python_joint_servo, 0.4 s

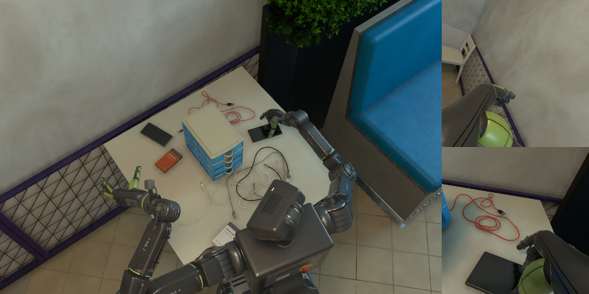R joints 43 36 -28 80 -127 63 -151, 624 -242 43, 5 43 -90, 100 -8 2, 62, tips 15 -6 125, 15 99 125, 7 43 74, -10 40 66, -21 39 60. L joints 29 112 22 129 69 -91 147, 372 417 515, 95 -5 -31, -4 -100 4, 96, tips 15 12 123, 21 -106 124, 4 -106 125, -13 -107 122, -28 -104 102. Torso joints 311. Base. Camera -367 342 1812, 47 -17 -86, -38 -93 -2
right.servo_j([0.749, 0.622, -0.484, 1.395, -2.217, 1.093, -2.639])
right.gripper.move(0.062)
right.move_thumb(0.015, -0.006, 0.125)
right.move_index(0.015, 0.099, 0.125)
right.move_middle(0.007, 0.043, 0.074)
right.move_ring(-0.010, 0.040, 0.066)
right.move_little(-0.021, 0.039, 0.060)
left.servo_j([0.513, 1.946, 0.392, 2.246, 1.203, -1.591, 2.567])
left.gripper.move(0.096)
left.move_thumb(0.015, 0.012, 0.123)
left.move_index(0.021, -0.106, 0.124)
left.move_middle(0.004, -0.106, 0.125)
left.move_ring(-0.013, -0.107, 0.122)
left.move_little(-0.028, -0.104, 0.102)
torso.move(0.311)
base.move(0.000, 0.000, 0.000)

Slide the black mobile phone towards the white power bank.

right.servo_j([0.727, 0.627, -0.486, 1.397, -2.209, 1.074, -2.653])
right.gripper.move(0.061)
right.move_ring(-0.010, 0.041, 0.066)
